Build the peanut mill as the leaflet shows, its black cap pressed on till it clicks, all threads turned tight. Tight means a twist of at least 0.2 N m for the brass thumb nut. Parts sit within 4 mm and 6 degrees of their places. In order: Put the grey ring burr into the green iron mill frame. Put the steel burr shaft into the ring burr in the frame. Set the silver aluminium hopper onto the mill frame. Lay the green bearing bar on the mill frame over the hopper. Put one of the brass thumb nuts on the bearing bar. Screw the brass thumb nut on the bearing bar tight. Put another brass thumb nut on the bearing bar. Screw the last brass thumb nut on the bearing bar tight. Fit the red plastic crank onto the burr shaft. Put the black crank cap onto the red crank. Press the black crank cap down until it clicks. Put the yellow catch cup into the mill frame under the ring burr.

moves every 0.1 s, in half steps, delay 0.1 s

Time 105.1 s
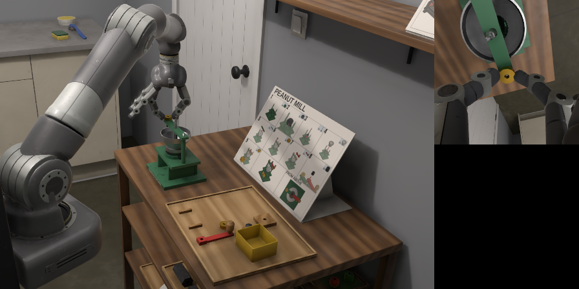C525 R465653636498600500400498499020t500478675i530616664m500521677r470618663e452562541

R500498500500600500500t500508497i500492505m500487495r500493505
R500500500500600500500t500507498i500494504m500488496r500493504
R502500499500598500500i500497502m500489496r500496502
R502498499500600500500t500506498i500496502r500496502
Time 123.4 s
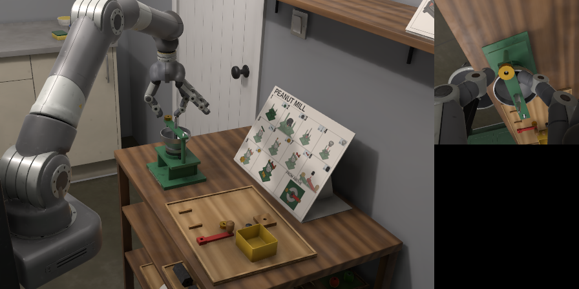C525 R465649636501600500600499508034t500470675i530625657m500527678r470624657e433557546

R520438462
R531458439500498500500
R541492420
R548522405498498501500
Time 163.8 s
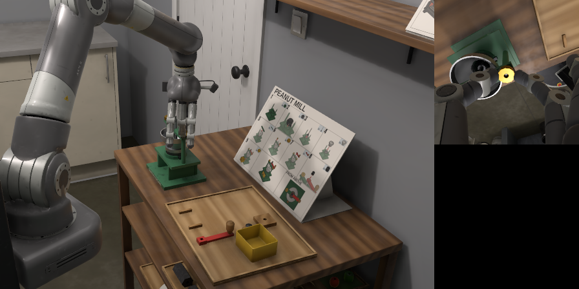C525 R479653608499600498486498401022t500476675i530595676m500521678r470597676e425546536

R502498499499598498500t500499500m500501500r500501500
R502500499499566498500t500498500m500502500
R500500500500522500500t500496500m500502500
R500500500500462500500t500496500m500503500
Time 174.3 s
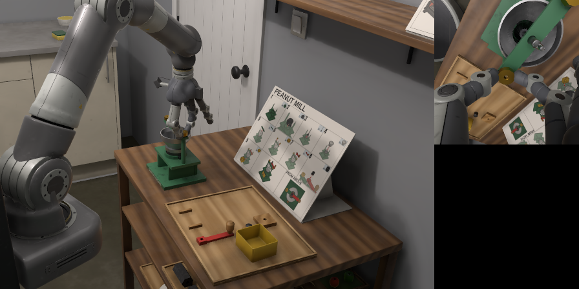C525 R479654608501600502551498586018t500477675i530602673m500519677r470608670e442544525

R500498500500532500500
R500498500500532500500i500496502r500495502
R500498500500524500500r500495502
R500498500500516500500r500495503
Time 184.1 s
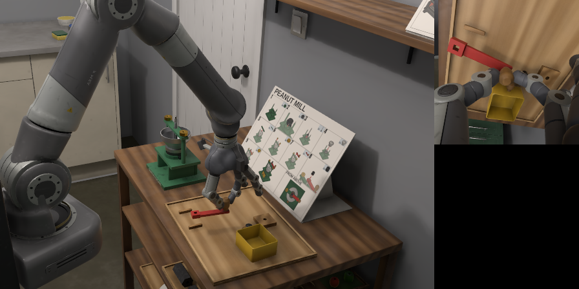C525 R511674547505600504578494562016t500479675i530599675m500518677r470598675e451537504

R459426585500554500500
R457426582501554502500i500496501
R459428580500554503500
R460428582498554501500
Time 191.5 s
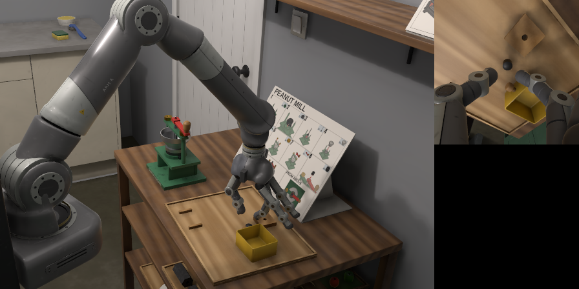C525 R529684545501600499589499454026t500474676i530622659m500524678r470625657e461549517

R500514500
R500502500
hold
hold
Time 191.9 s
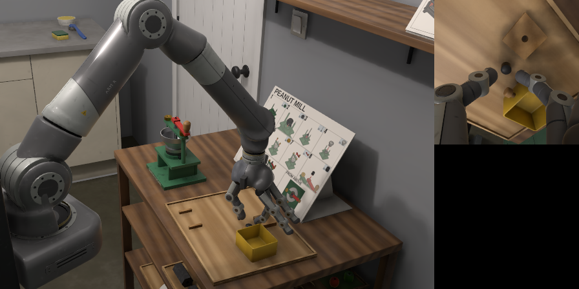C525 R530689545501600499589498454026t500474676i530622659m500524678r470625657e463551518

R500514500
R497528500502498499500
R499530498
R500522500
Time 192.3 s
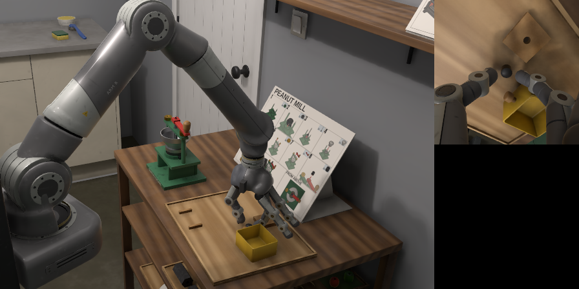C525 R530692545502600499589498454026t500474676i530622659m500524678r470625657e464552519

hold
R500502500
Rt500504500i500503497m500495500
Rt500505500
Rm500494500
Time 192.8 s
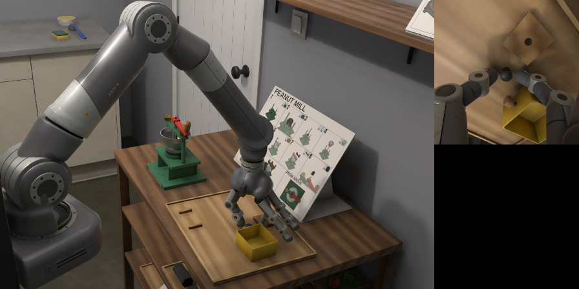C525 R530695545502600500589498454025t500474676i530622660m500523678r470625657e466554519

Rt500505500i500503497m500494500
Rt500505500
Rt500504499m500493498r500499501
R500502500t500513495i500501499m500480491r500494505
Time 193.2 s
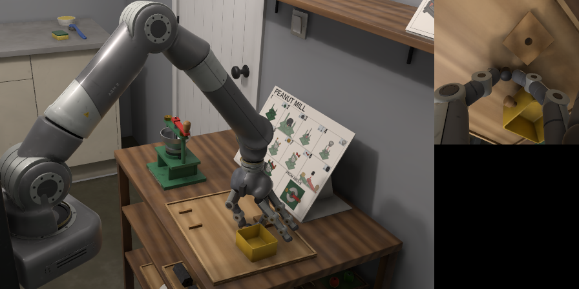C525 R530695545502600500589498454016t500478676i530621661m500518679r470625657e466553519

Rt500520491i500497503m500469484r500493506
Rt500518492i500493505m500472486r500492506
Rt500518493i500492506r500492506
Ri500492505r500492506
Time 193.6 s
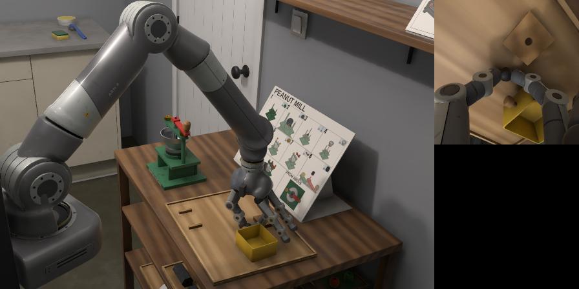C525 R530695545502600500589498454012t500480675i530617664m500516678r470618662e466554519

R500494500i500492505r500492505
R500486500i500492505r500492505
R500478500i500492505r500492505
R500478500i500492504r500492505
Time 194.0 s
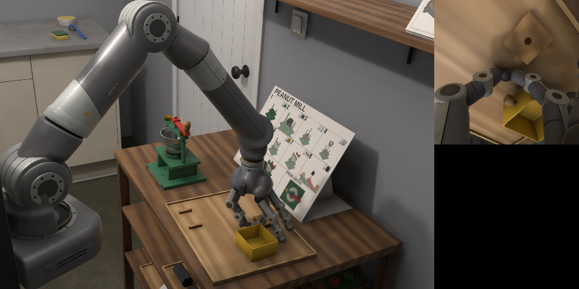C525 R530694545502600500589498454012t500480675i530608670m500516678r470610668e465553519

R500486500r500492505
Rt500517493i500496502m500473487r500492504
Ri500495502
hold
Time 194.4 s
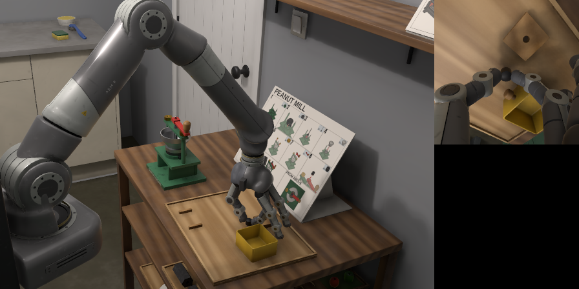C525 R530690545502600500589498454012t500480675i530599674m500516678r470600674e464551518

R500498500r500497501
R500486500
R500470500
R498448504
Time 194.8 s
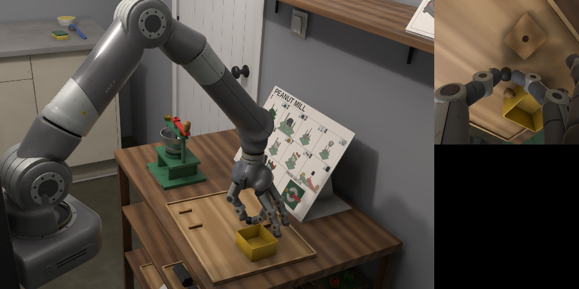C525 R530689545502600500589498454012t500480675i530595676m500516678r470595676e463551518

R492430510500498500500e471468479
R477416531500492500500e459464480
R464414550498486501500e452466487
R451424569498482501500
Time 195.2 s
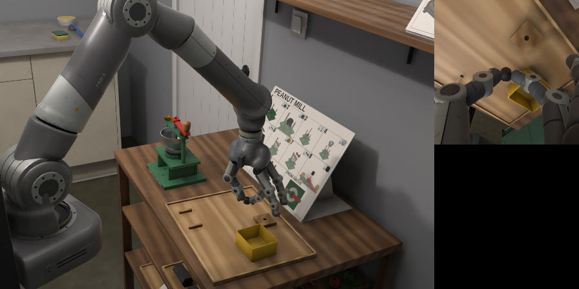C525 R526672549502600500591498458012t500480675i530595676m500516678r470594676e456544514

R442436580500480500500
R438442583500480500500
R438442583498478501500
R439442584498478501500
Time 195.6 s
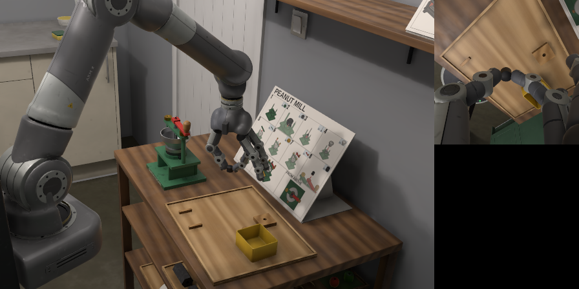C525 R513657567503600500596497472012t500480675i530595676m500516678r470594676e446539513

R439442584500478500500
R438442583501480502500
R438442583501480502500
R441442583500478500500
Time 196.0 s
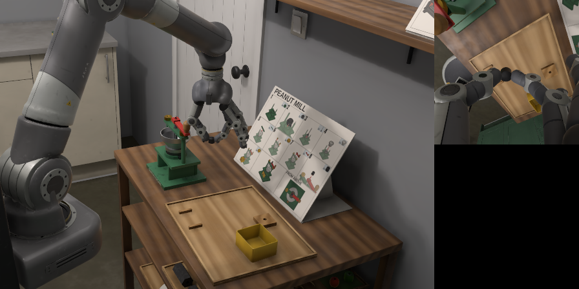C525 R500644585503600501599498488012t500480675i530595676m500516678r470594676e439537515

R440442581500478500500
R438442583500478500500
R440444581500480500500
R442454580501480502500
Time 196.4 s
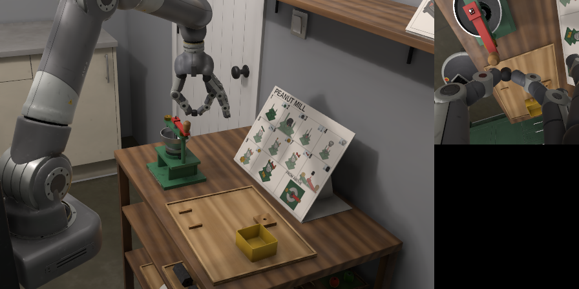C525 R486631603503600501600497505012t500480675i530595676m500516678r470594676e435538520

R444470576501480502500
R454500564500484500500
R466530549500488500500
R479554529500492500500
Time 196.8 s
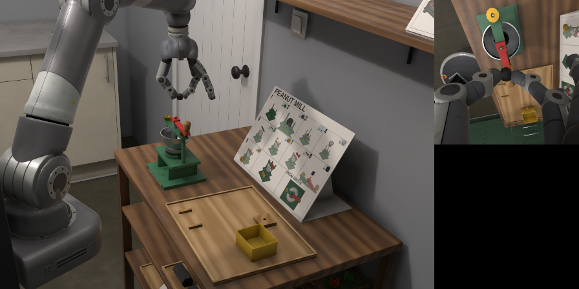C525 R475628619503600501598497518012t500480675i530595676m500516678r470594676e434542528

R489566515501496502500
R495558506503498500500
R498538501
R499518498
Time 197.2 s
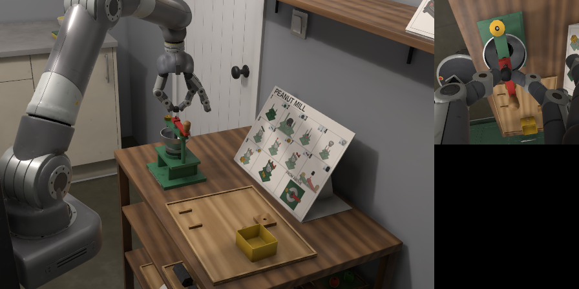C525 R472639622502600501598497521012t500480675i530595676m500516678r470594676e434546533

hold
R502500499
hold
hold
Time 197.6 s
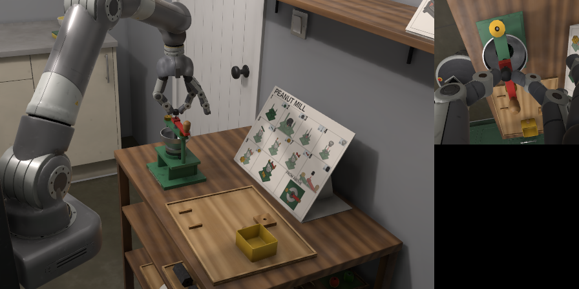C525 R472641622503600502598497521012t500480675i530595676m500516678r470594676e434546533

hold
R500502500
R500506500
R500510500499500498500
R500512500
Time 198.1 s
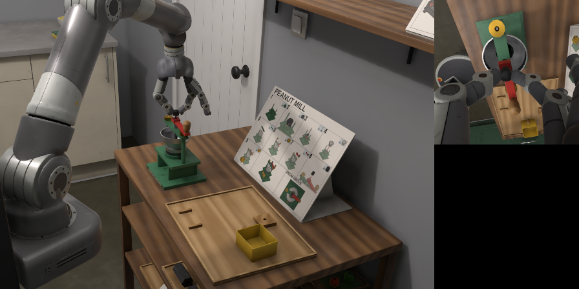C525 R472642622503600502598497521012t500480675i530595676m500516678r470594676e434546533

R498512501
R500510500
R500510500
R500506500
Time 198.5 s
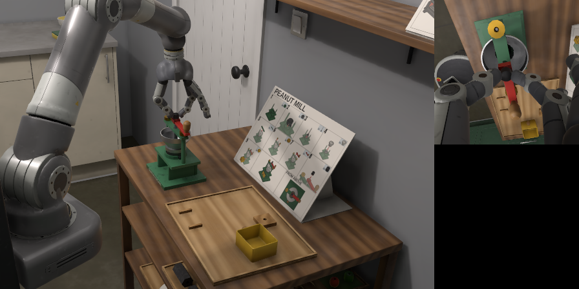C525 R472645622503600501598497521012t500480675i530595676m500516678r470594676e434547534

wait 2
Rt500509497m500486495
Rt500500501m500499500
Rt500498500m500501500
Rt500497500m500502500
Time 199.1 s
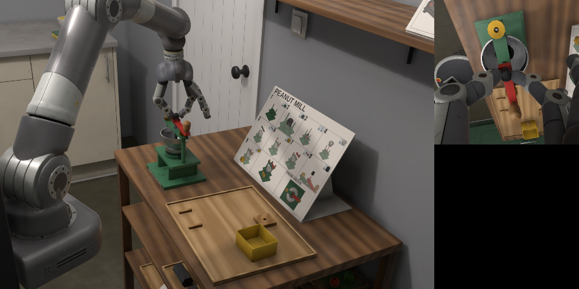C525 R472645622503600501598496521013t500480675i530595676m500517678r470594676e434547534

Rt500496499m500503499
hold
Rm500502500
Rt500500501i500514493m500503500r500514493
